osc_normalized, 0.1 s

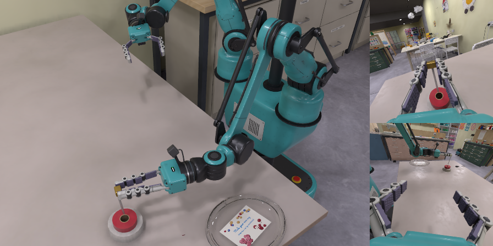R 411 -273 959, 35 89 -29, 91 -39 -11, 116. L 787 200 910, 95 -32 -3, -32 -95 0, 23. Camera 1048 814 1669, -46 -62 -64, -80 60 0

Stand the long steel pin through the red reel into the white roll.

[0.000, 0.000, 0.000, 0.000, 0.000, 0.000, -1.00, -0.001, 0.002, -0.015, 0.000, 0.000, 0.000, 0.99]
